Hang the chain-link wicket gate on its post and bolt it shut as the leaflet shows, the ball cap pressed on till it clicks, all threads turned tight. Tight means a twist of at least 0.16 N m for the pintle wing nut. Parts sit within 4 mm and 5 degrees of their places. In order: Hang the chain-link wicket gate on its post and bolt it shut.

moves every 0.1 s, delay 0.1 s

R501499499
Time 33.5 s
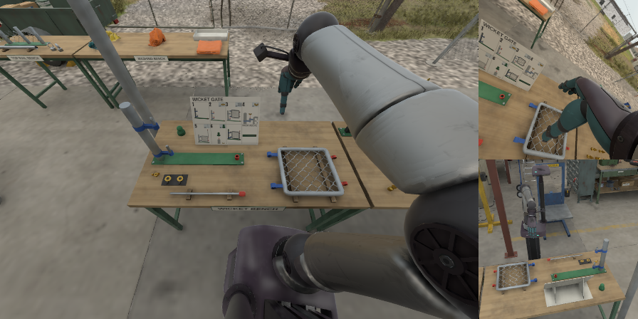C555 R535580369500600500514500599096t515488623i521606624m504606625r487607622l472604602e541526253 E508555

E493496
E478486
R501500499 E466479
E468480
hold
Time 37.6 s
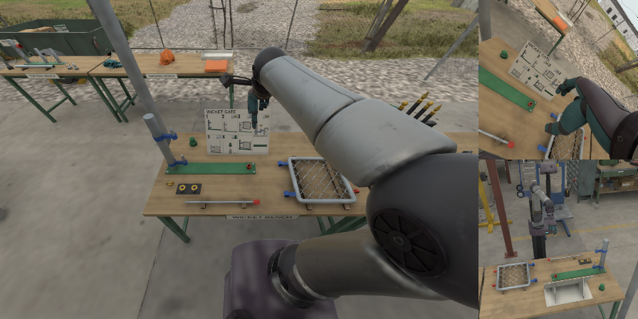C550 R508588375501600499494501600064t515507624i524584625m506587625r490540566l479539560e537528262 E500550

R454550504501483500500t500505500i500495500m500495500
R453553500500481501500t500503500i500497500m500495500
R454555497500480501500t500502500m500498500l500500499
R455555496500479501500t501516498i499492499m500491498r500500498l500500498
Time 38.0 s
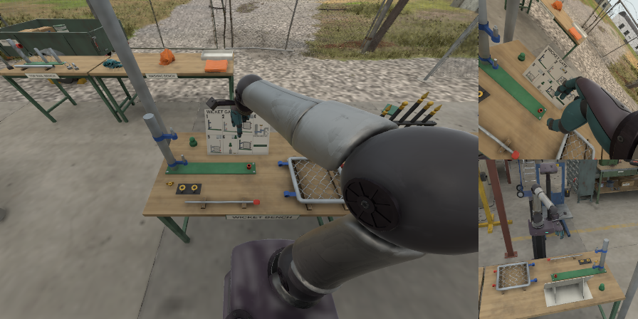C550 R494605376500600499475501597051t515514624i524579625m506580625r490540566l479539560e534528270 E500550

R455556495501479500500t500506499i499496499m500497499r500500499l500500499
R455556494501480500500t500497500i500501500m500501500r500500501
R456556493501480501500l500500501
R456556492500480501500t500495501
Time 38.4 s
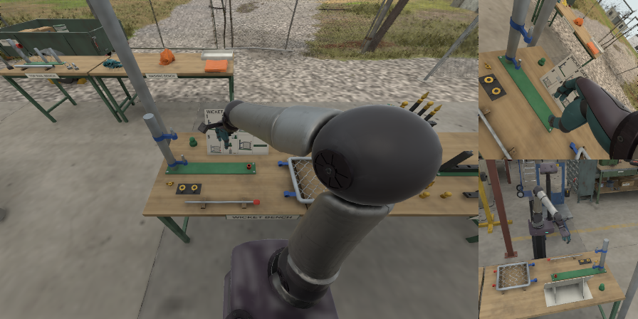C550 R479623374501600500454501589046t515517624i524577625m506578625r490540566l479539559e530530281 E500550

R457556492500479501500
R458556492500480501500
R458557491500480501500
R458557491501480501500
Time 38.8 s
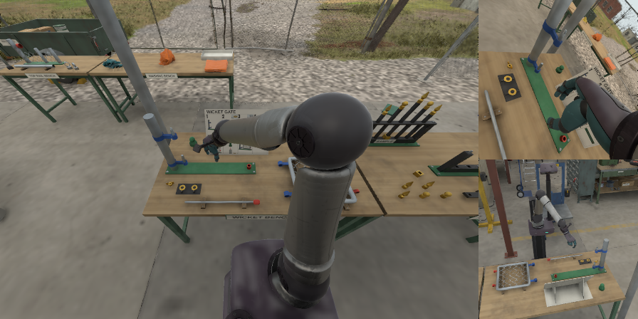C550 R465641372501600499435501576048t515515625i524578625m506579625r490540566l479539560e527536296 E500550

R459558491501479501500
R459558491501479501500
R460559490500480501500
R461559491500481501500
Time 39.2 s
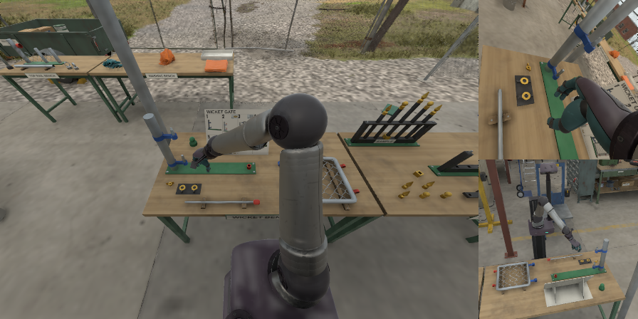C550 R452660370500600500419500559048t515515625i524578625m506579625r490540566l479539560e524546314 E500550

R462560490500482500500
R464560491500485500500
R469557491500489501500
R475551493500493501500
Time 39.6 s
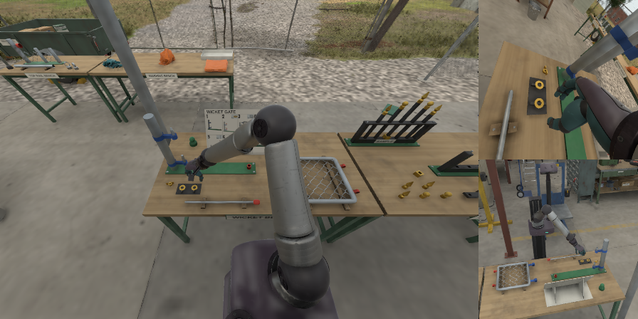C550 R440679367501600500410501544048t515515625i524578625m506579625r490540566l479539560e517561328 E500550

R482540494501496501500
R488528496
R494516497
hold
